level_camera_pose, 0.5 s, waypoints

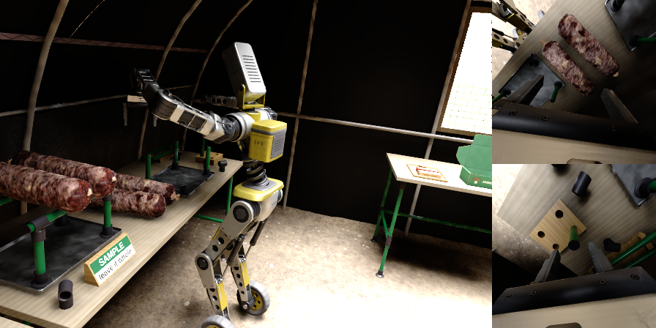R -218 523 2273, 0 100 0, -74 0 -68, 55. L -421 344 1525, 0 100 0, -94 0 -35, 110. Base. Camera 732, 3 30 95, 99 -11 0
R445631818500600500426500432055 L395586631500600500406500465110 B500500500

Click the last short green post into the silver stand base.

R445640818500600500426500432046
